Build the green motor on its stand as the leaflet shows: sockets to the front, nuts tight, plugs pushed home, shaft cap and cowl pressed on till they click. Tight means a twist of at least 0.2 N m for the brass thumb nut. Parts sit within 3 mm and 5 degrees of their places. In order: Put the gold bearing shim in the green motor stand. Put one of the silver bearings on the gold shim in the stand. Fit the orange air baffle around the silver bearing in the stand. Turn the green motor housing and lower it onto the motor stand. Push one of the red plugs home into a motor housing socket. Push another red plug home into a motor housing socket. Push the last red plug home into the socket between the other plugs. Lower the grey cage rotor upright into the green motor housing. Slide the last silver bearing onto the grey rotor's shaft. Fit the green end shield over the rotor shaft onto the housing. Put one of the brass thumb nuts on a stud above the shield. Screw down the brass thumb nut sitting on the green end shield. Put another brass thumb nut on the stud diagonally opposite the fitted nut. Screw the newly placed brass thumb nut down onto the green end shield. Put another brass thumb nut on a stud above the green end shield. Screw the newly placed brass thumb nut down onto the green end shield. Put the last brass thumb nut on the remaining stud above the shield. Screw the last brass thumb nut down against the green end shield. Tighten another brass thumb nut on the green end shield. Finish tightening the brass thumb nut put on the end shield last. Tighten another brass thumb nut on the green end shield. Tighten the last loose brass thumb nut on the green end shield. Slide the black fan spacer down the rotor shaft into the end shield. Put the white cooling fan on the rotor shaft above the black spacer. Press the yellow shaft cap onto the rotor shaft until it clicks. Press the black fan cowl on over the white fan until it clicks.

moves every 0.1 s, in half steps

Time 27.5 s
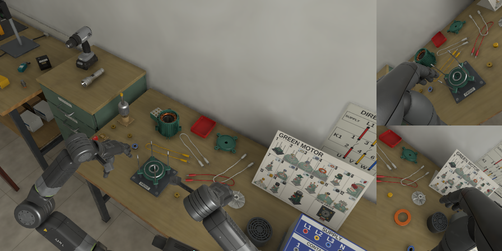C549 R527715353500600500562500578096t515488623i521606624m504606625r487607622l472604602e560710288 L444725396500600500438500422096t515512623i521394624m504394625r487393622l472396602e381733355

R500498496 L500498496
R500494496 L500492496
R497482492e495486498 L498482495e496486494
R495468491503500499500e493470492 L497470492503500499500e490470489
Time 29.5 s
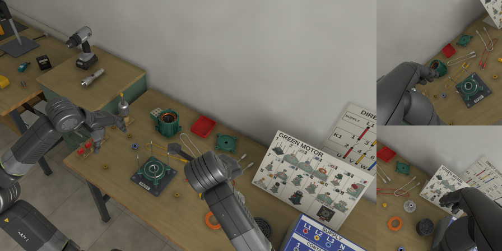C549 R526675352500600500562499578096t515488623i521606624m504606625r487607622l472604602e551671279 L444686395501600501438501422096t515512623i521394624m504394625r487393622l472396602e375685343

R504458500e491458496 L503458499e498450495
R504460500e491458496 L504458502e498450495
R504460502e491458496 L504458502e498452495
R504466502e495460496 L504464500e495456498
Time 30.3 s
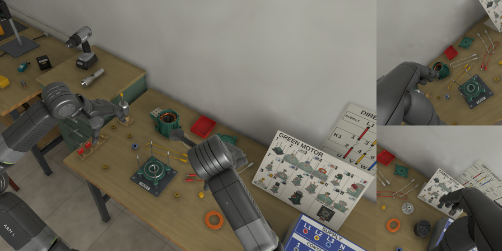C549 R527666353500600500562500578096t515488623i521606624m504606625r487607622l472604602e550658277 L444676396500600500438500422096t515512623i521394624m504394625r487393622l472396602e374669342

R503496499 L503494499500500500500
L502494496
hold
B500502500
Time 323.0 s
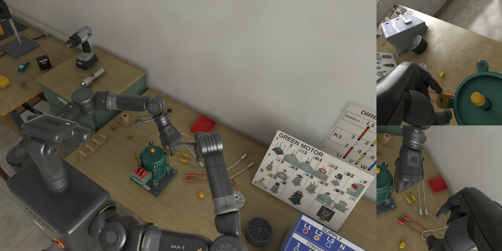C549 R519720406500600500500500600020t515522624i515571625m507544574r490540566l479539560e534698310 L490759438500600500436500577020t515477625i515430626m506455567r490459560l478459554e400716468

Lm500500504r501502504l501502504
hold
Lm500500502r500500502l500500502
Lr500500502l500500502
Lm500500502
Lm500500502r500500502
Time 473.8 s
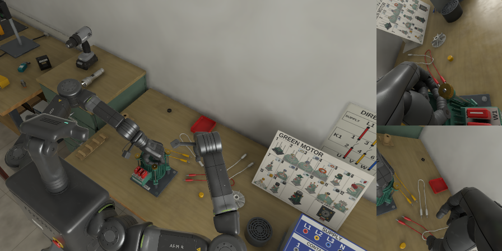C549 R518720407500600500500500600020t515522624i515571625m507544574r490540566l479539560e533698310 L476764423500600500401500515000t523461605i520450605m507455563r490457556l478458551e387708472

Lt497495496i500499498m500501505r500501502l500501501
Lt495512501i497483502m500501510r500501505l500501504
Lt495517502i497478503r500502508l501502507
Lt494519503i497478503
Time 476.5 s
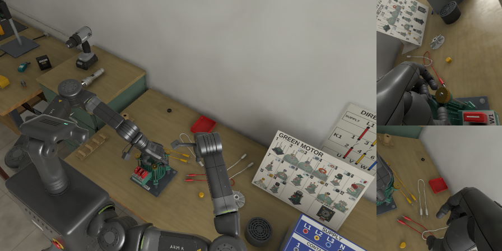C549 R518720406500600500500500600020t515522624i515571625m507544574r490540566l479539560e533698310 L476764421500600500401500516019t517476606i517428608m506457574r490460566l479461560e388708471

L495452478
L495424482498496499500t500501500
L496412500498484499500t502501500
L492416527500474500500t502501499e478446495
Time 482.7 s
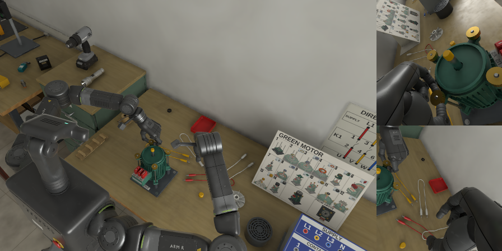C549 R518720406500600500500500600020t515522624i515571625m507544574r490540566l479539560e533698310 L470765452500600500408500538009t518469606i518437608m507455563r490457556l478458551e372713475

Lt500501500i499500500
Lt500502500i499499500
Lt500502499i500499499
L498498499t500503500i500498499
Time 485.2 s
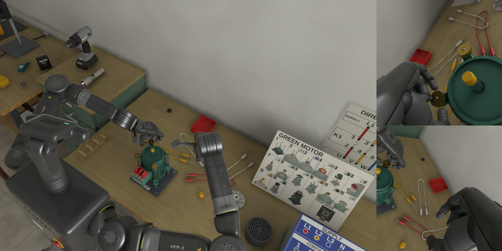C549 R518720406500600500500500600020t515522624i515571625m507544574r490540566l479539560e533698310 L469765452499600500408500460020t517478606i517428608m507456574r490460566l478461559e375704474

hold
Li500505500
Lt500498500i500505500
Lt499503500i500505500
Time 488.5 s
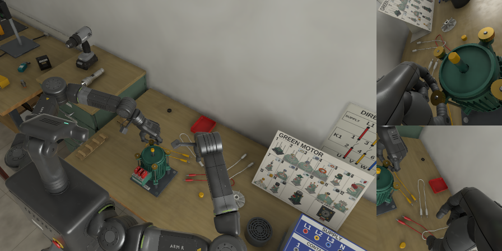C549 R518720406500600500500500600020t515522624i515571625m507544574r490540566l479539560e533698310 L470765452500600500403500522008t518469606i518438607m507455563r490458556l478458551e371708475

L499498497500530500500
L499498497500530500500
L499498497500518500500
hold
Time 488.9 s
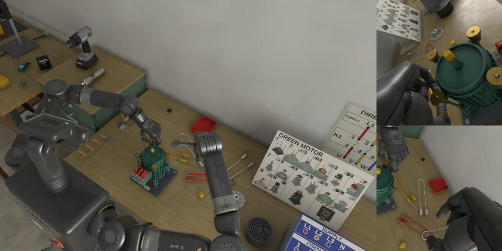C549 R518720406500600500500500600020t515522624i515571625m507544574r490540566l479539560e533698310 L470765452500600500407500538008t518469606i518438607m507455563r490458556l478458551e372712475

L496498498500502500500
hold
hold
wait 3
Lt501476485
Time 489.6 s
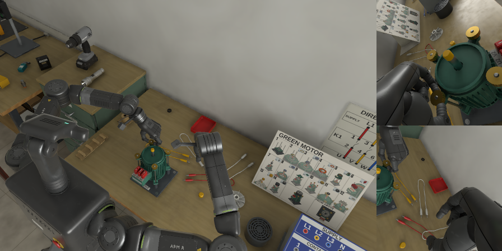C549 R519720406500600500500500600020t515522624i515571625m507544574r490540566l479539560e533698310 L470765452500600500408500538008t518469606i518438607m507455563r490458556l478458551e372712475

Lt500483492i503518491
Lt500496498i501505498
L498498499t501501500i499500500
Lt501502499i499500499
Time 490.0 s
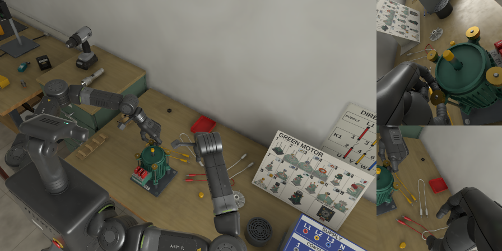C549 R518720406500600500500500600020t515522624i515571625m507544574r490540566l479539560e533698310 L470764452500600500408500538010t518471607i518435609m507455563r490458556l478458551e372712475

Lt500502500i499500499
Lt500503500i500499499
Lt499507500i499493500m500501503r500501502l500501502
Lt499508500i499492500m500501507r501503503l500502504
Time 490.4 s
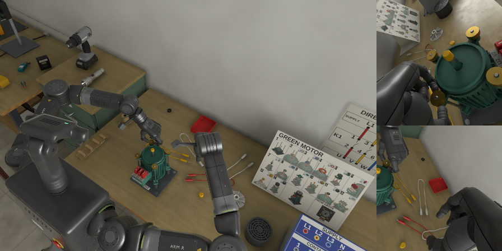C549 R519720406500600500500500600020t515522624i515571625m507544574r490540566l479539560e533698310 L470765452500600500408499539018t517476607i517431608m507456564r490458557l478459552e372712475

Lt499504500i499494500m500501508r500502506l500501503
Li500499500m500500506r500501504l501502503
Lt500498500m500500505r500500503l501502503
Lr500500502l501501503
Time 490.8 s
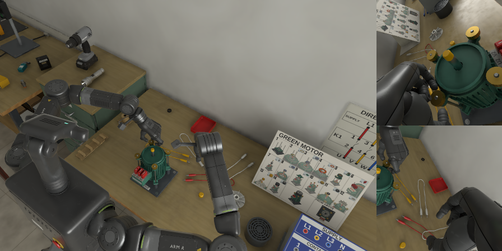C549 R519720406500600500500500600020t515522624i515571625m507544574r490540566l479539560e533698310 L470765452500600500408499539021t517478607i517428608m507457573r490460562l479462557e372712475

Lr500500502
Lr500500502l500500502
Lr500500502
L496498498500490500500r500500502l500500501e498484499
L496498498500464500500e492470499
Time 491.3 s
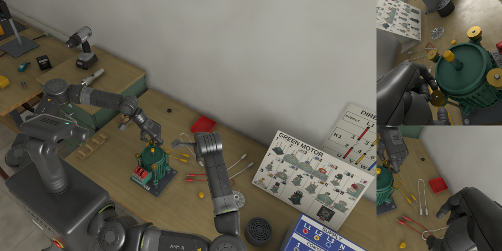C549 R519720406500600500500500600020t515522624i515571625m507544574r490540566l479539560e533698310 L470765452499600500406499533020t517477607i517429608m507457574r490460565l478462559e372711475

L496496500501440498500
L496496500501428498500
L496496498500426500500
L498498499500424500500
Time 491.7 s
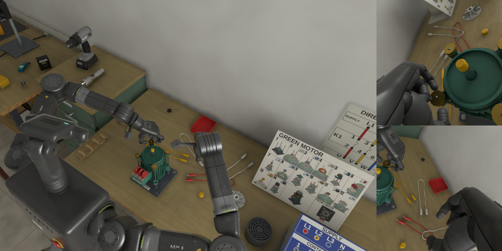C549 R518720406500600500500500600020t515522624i515571625m507544574r490540566l479539560e533698310 L469765452499600500401499484020t517477607i517429608m507457574r490460566l478462559e371704474

L497498501501432498500
L498498499501460498500
L498498499
L498498499
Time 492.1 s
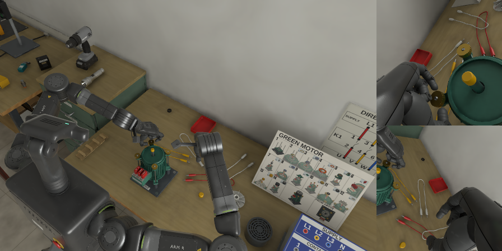C549 R519720406500600500500500600020t515522624i515571625m507544574r490540566l479539560e533698310 L469765452500600500408500460020t517477607i517429608m507457574r490460566l478462559e375702473

hold
Lt500496500i500504500
Lt500495500i500505500
Li500505500
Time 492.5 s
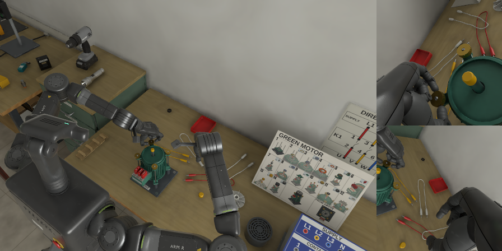C549 R519720406500600500500500600020t515522624i515571625m507544574r490540566l479539560e533698310 L470765452500600500408500460014t517474607i517432608m507457574r490460566l478462559e375702473

Li501505500
Lt500503500i501505500
Li501505500
Lt500500499i500502499
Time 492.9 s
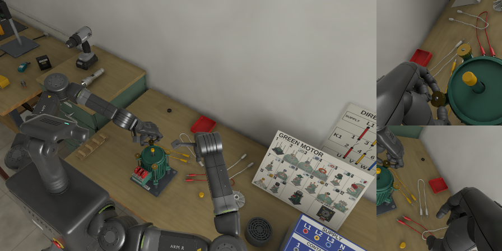C549 R519720406500600500500500600020t515522624i515571625m507544574r490540566l479539560e533698310 L470765452500600500408500460014t517476607i518437608m507457574r490460566l478462559e375702473

Lt501487496i502511494m500500499r500499498l501499499
Lt502477490i504519487m500500497r500500497l501499498
Lt503474487i505523484r500500497l501499497
Li505522485m500500497r500500497
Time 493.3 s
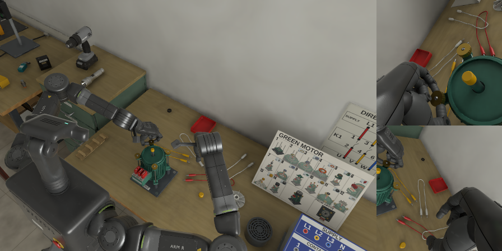C549 R518720406500600500500500600020t515522624i515571625m507544574r490540566l479539560e533698310 L469765452500600500408500460008t517471605i518438607m507456571r490460563l479460557e375702473

Lt503475487i505524485m500500497r500500497l500500498
Lm500500497r500500497l500500498
Lm500500497r500500497l500500498
Li505524484m500500497l500499498
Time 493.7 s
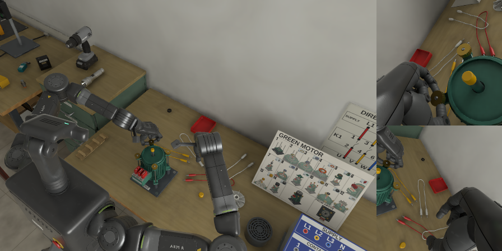C549 R518720406500600500500500600020t515522624i515571625m507544574r490540566l479539560e533698310 L469765452500600500408500460008t517470606i518438607m507456567r490460559l479460554e375702473

Lt503476485m500500497r500499497l500499498
hold
Lm500499498l500499498
hold
L498498499500506500500m500499498r500499499
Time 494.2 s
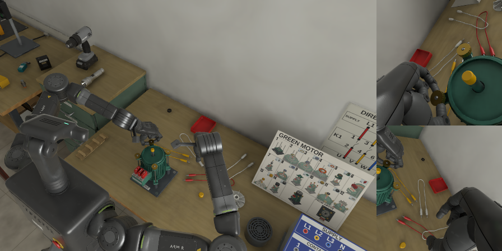C549 R518720406500600500500500600020t515522624i515571625m507544574r490540566l479539560e533698310 L469765452500600500408500460008t517470606i518438607m507455564r490459557l478459551e375702473

L498498499500516500500
L498498499500526500500e488498501
L500498500500530500500r499498499
L500498500500530500500
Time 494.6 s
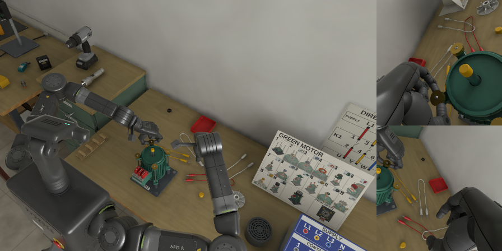C549 R518720406500600500500500600020t515522624i515571625m507544574r490540566l479539560e533699310 L469765452500600501403500478008t518469606i518438608m507455563r490457556l478459551e373702474

L500498500500530500500
L498498499500530500500
L498498499500530500500
L499498497500526500500e496500500
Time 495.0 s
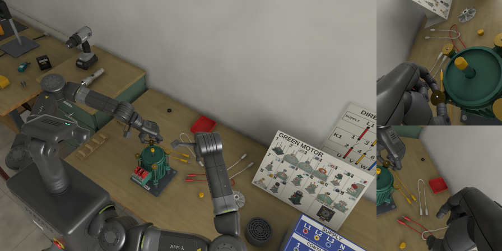C549 R518720406500600500500500600020t515522624i515571625m507544574r490540566l479539560e533699310 L470765452500600501400500499008t519469606i518438608m507455563r490457556l478459551e371704474

hold
L498498499
hold
hold
hold
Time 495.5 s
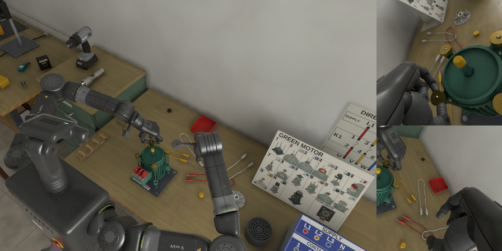C549 R518720406500600500500500600020t515522624i515571625m507544574r490540566l479539560e533698310 L470765452500600501400500502008t519469606i518438608m507455563r490457556l478459551e371704474

L498498499500502500500
hold
hold
L499498497500512500500
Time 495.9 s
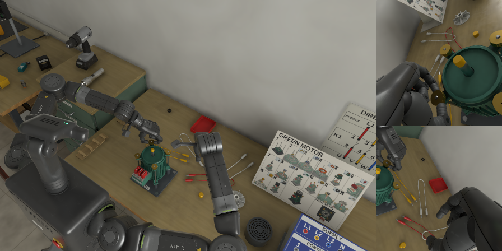C549 R518720406500600500500500600020t515522624i515571625m507544574r490540566l479539560e533698310 L470765452500600501400500504008t519469606i518438608m507455563r490457556l478459551e371704474

L499498497500526500500
L499498497499532502500
L499498497499534502500
L499498497500534500500
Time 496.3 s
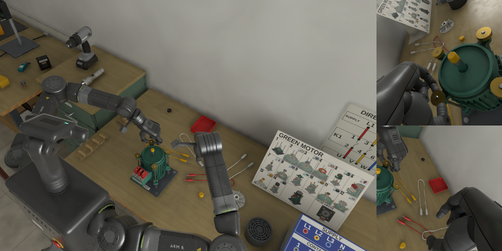C549 R518720406500600500500500600020t515522624i515571625m507544574r490540566l479539560e533698310 L470765452499600500403499526008t519469606i518438608m507455563r490457556l478459551e371707474

L499498497500532500500
L499498497500522500500
hold
hold
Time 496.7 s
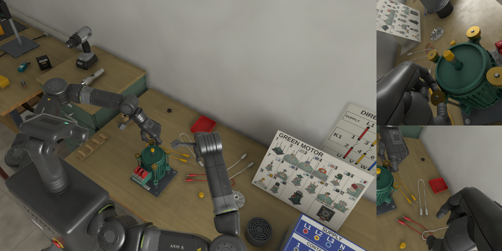C549 R518720406500600500500500600020t515522624i515571625m507544574r490540566l479539560e533698310 L470764452500600500407500538008t519469606i518438608m507455563r490457556l478459551e372710475

hold
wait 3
Lt500486493i503516492
Lt500499500i500502500
Lt500501500i500499500
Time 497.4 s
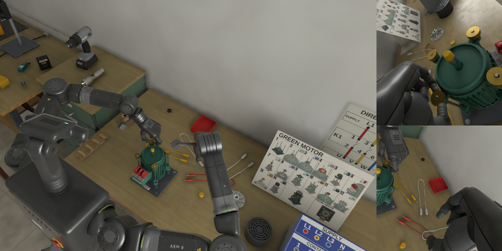C549 R518720406500600500500500600020t515522624i515571625m507544574r490540566l479539560e533698310 L470764452500600500408500538009t519470607i518437608m507455563r490457556l478459551e372710475

L498500499500500500500t500502499
L498500499t500502499i500499499
Lt500502500i500499500
Lt499507500i499492500m500501504r500501502l500501502
